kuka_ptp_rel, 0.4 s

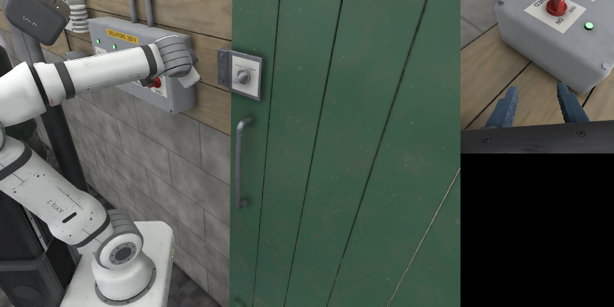R joints -35 -29 117 59 58 -15, 236 319 1307, 3 91 -42, -55 36 75, 50. Torso joints 411. Camera 325 -530 1579, 4 84 -55, 100 -4 1

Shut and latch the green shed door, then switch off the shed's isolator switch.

PTP_REL {A1 -22.02, A2 -8.69, A3 15.69, A4 8.31, A5 -31.97, A6 -5.67}
